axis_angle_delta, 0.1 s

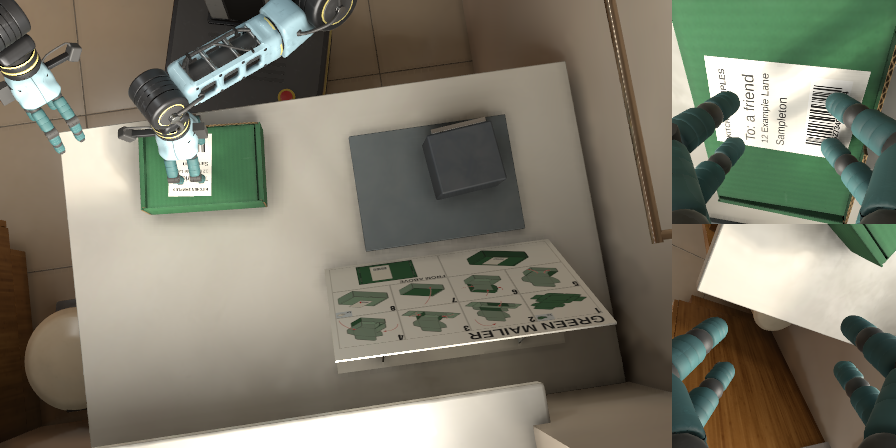R 431 -184 970, 42 8 -91, 62 71 35, 75, tips 18 -45 131, 19 46 131, -19 46 131, -19 -46 131. L 451 26 889, 20 4 -98, -97 -16 -20, 56, tips 19 35 131, 19 -37 131, -19 -37 131, -19 36 131. Base. Camera 685 306 2134, -12 -1 -99, -10 100 0

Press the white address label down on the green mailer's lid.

right position: 0.1 0.0 0.0; gripper: 7.5; thumb: 0.0 0.0 0.0; index: 0.0 0.0 0.0; middle: 0.0 0.0 0.0; ring: 0.0 0.0 0.0
left position: 0.1 0.1 -0.6; rotation: 0.40 -0.89 0.19 0.7; gripper: 6.0; thumb: 0.0 0.4 0.1; index: 0.0 0.0 0.0; middle: 0.0 0.0 0.0; ring: 0.0 0.2 0.1
base: 0.0 0.0 0.0
